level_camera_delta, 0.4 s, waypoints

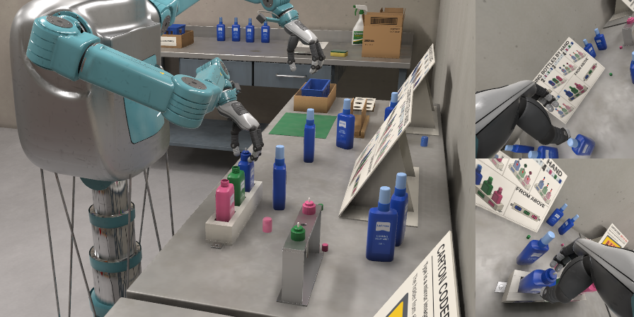R 18 506 1420, 0 100 0, 70 1 -71, 42, tips 13 16 124, 21 73 125, 4 73 125. L 191 341 1712, 0 100 0, -85 0 52, 48, tips 15 -15 124, 21 -78 125, 4 -78 125. Base. Camera 649, 0 34 94, 100 1 0

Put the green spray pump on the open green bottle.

R500489500500500500501t502501500i500503500m500502500 L499500500 B500500500
